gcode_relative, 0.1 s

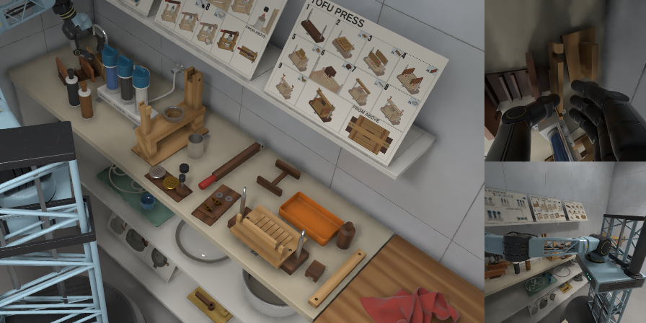R 871 -278 94, -12 -44 -89, 20 -89 41, 17, tips 0 -21 175, 30 19 178, 0 19 178, -30 18 178. Camera -1097 -152 1422, 66 -27 -70, -30 -95 9

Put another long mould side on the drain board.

G91 G1 X-1.0 Y-0.6 Z-2.3 A1.0 B0.7 C0.0 S17.2
